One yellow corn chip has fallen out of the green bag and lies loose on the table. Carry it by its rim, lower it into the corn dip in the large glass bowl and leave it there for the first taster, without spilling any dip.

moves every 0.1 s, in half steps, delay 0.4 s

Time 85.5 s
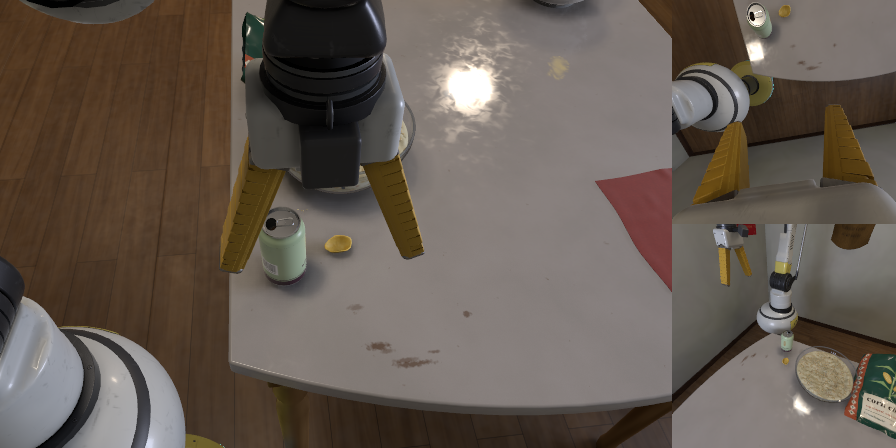C551 R498588314500600500599500512111e386523311

hold
R500502504500504500500
R501504514500512500497
R501510526500522500500
R504514537500530500488
R504518549500536500500
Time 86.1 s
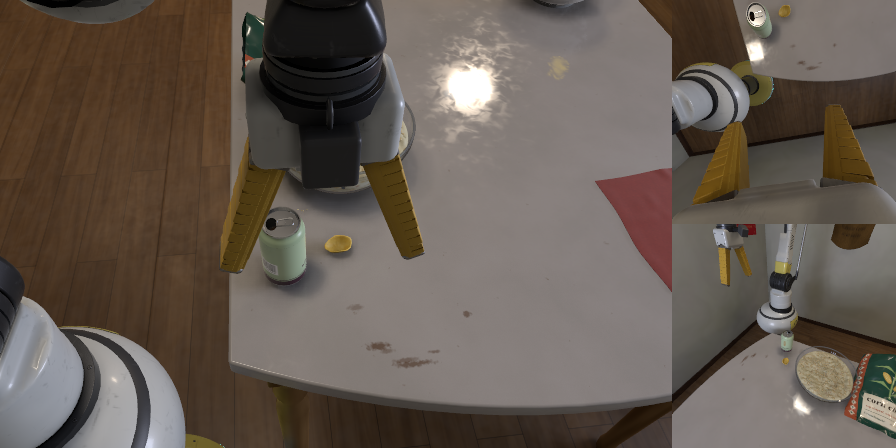C551 R498588314500600500599500511111e386523311

R505522559502538501491
R506528566502538501500
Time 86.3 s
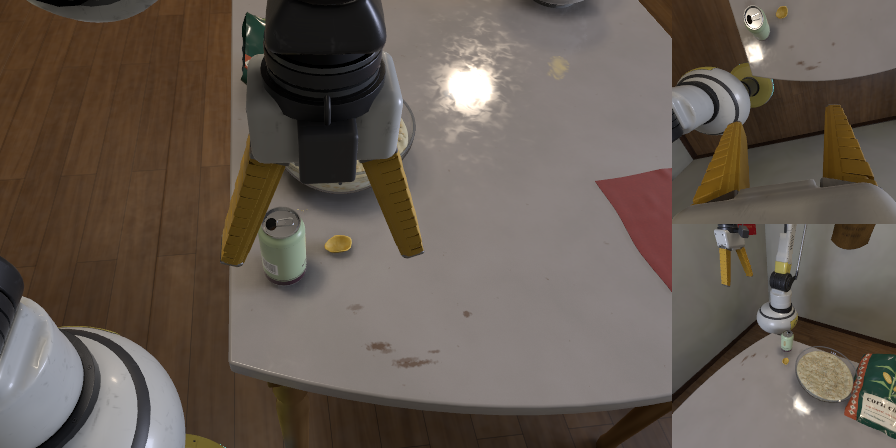C551 R498589316500600500600500506109e386523310

R506530569503538499491
R505534570501538498500
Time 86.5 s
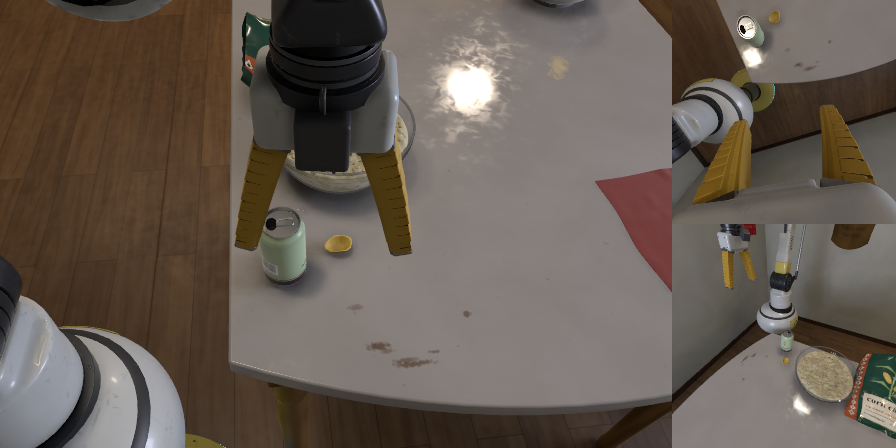C551 R498590320500600499600500494099e387523309

R504536569503538499491
R506536566502536501500
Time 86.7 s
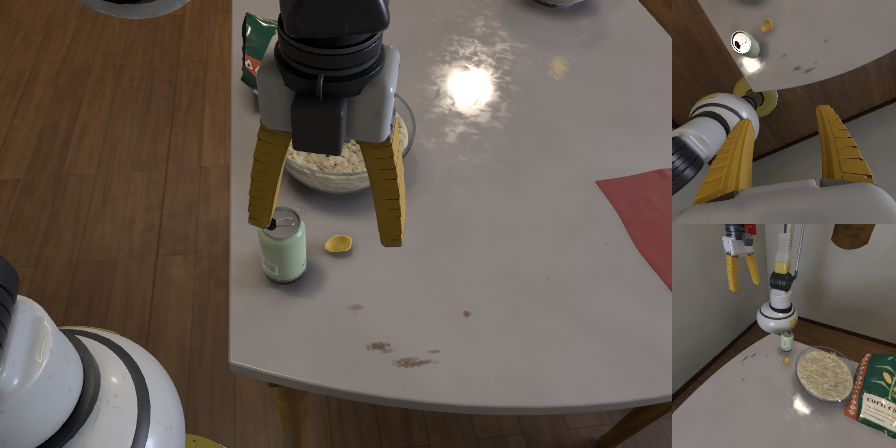C551 R499593326500600499598500480091e389523308

R507538564502536501491
R507542564503538499500
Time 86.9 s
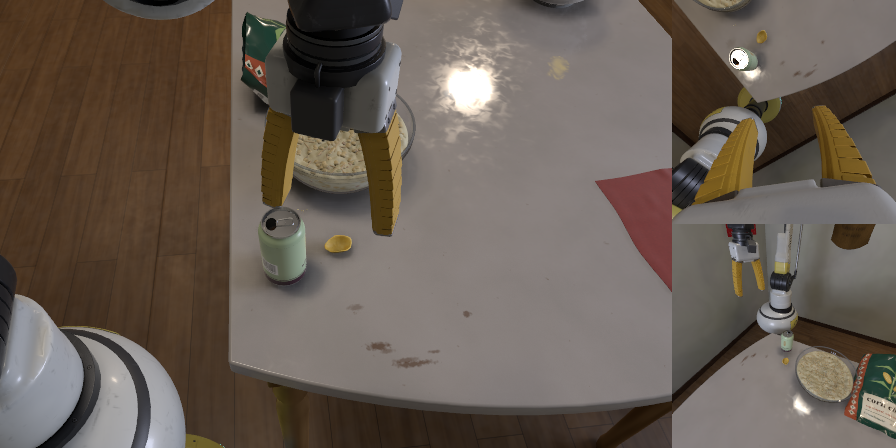C551 R500596333500600499594500467082e391522307

R505544563503538499491
R504546560503538499500
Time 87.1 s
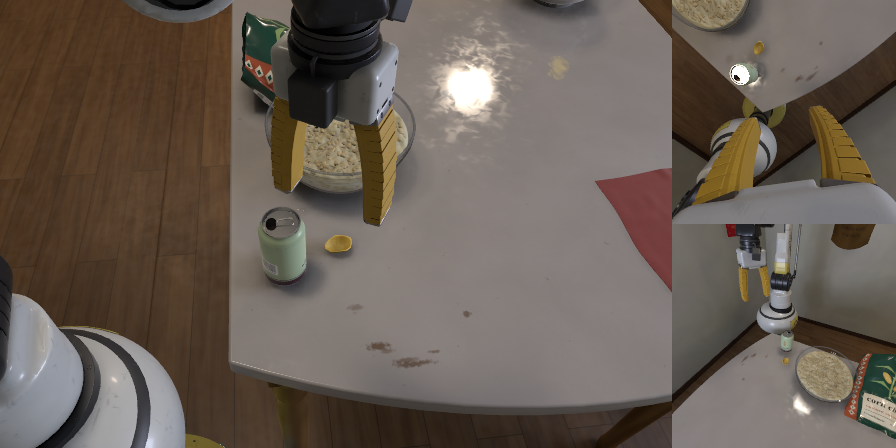C551 R500600341500600499589500454074e394522307

R505550559502538501492
R505552556502538501500
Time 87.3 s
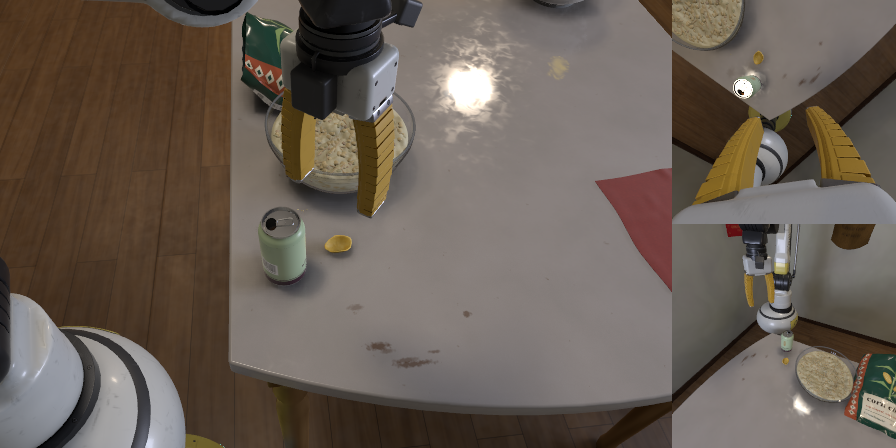C551 R501604347500600499582500443066e398521307

R504554553502538501500
R504556549503536499500
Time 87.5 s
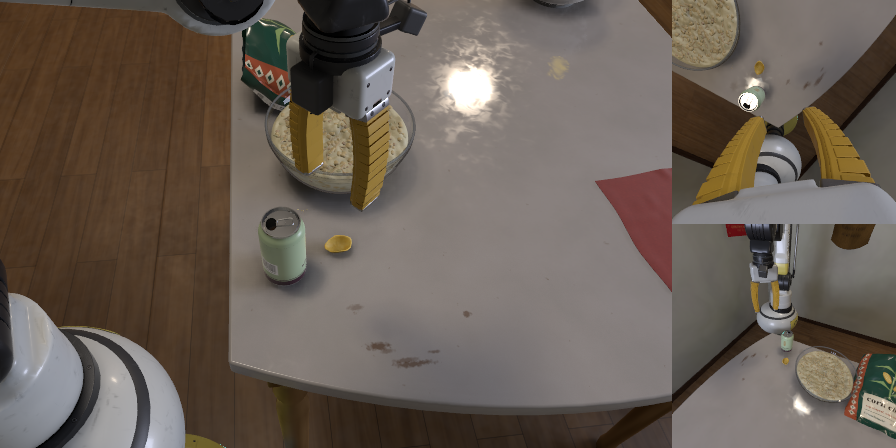C551 R501609354500600499573499432057e402521308

R503558546503536499500
R503562543500538500500
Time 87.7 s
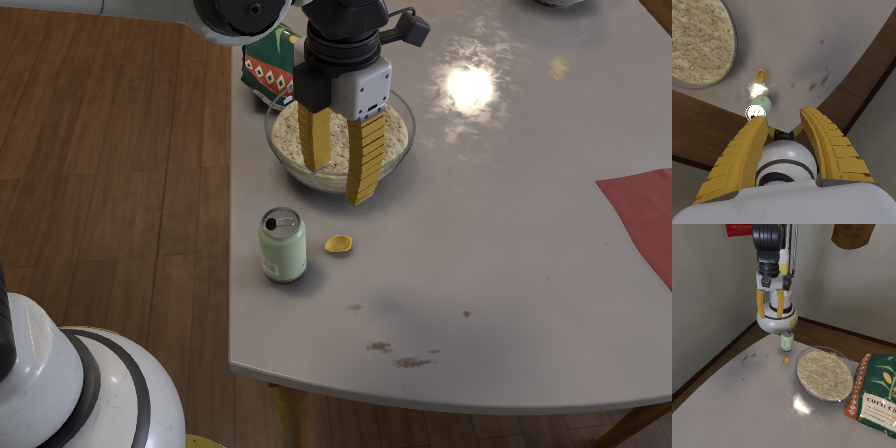C551 R502614360500600499563499423050e406520310

R503566539500538500500
R503566534502532501500
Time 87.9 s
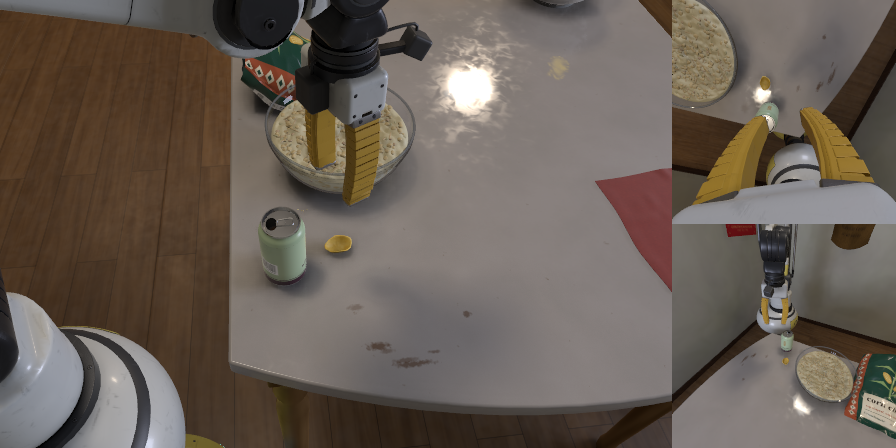C551 R502619364500600499555500416050e411520312

R502566529503524499500
R504568525500516500500
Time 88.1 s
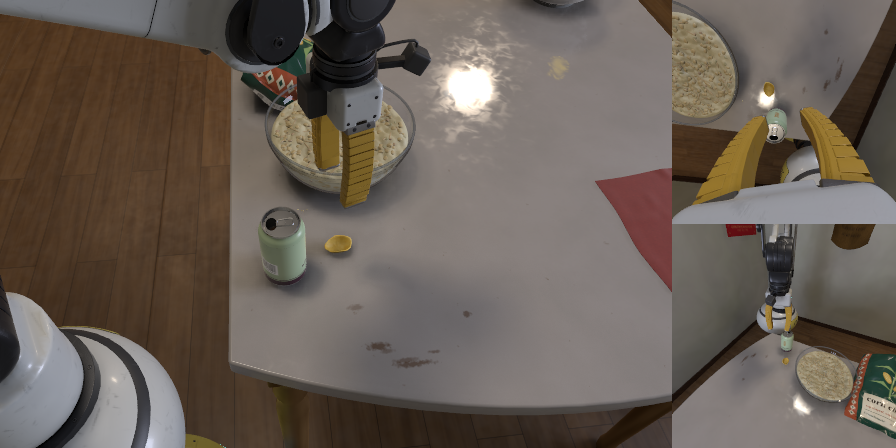C551 R502625369500600500544500410050e415521315

R503572523
R502570517
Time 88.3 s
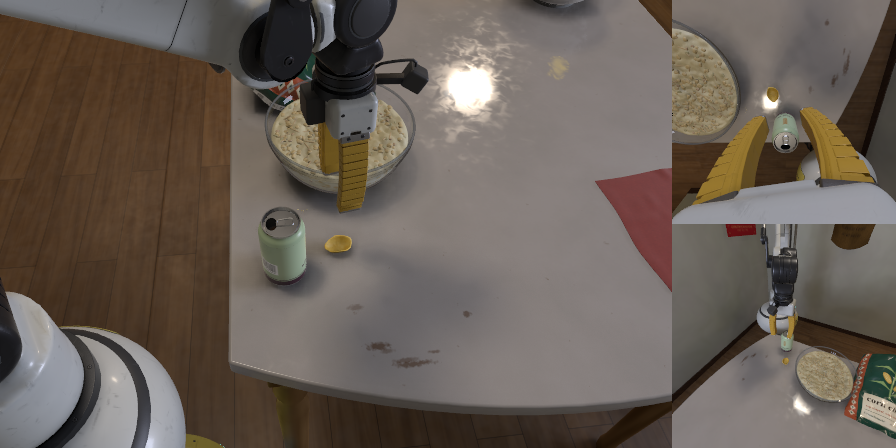C551 R503634374500600499528499404050e421521319

R500570512
R500560507
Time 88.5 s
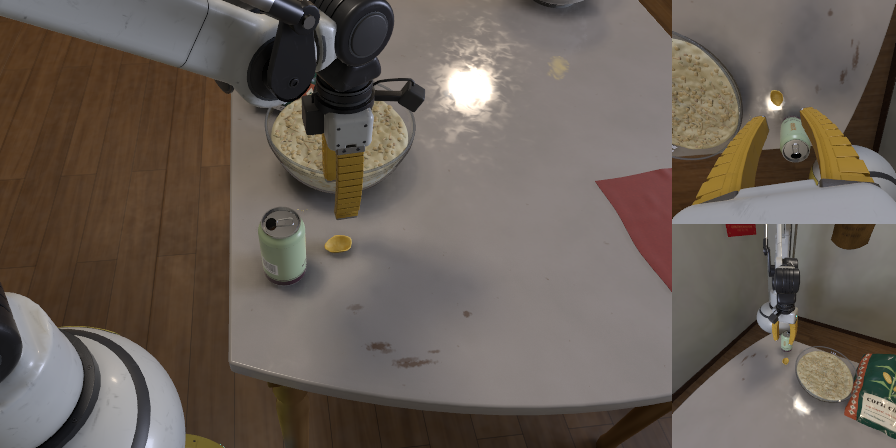C551 R503641377500600500520500402050e425523322

R500552504
R501536503
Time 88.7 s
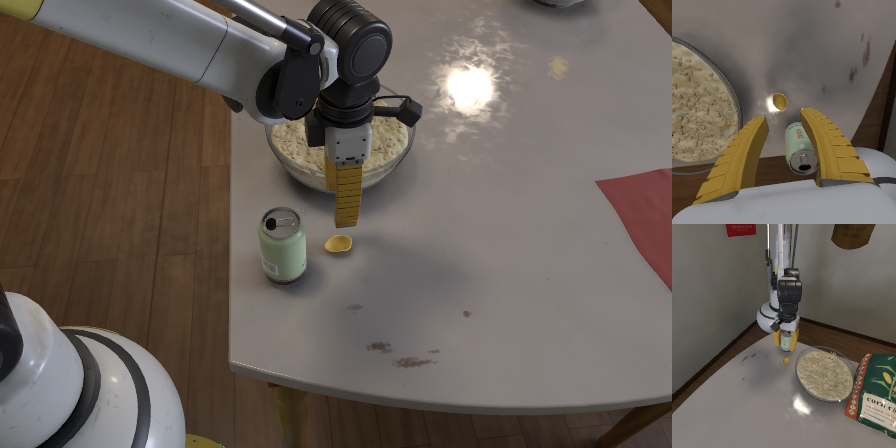C551 R503649379500600499518499402050e431524327

R500524500
R500512500
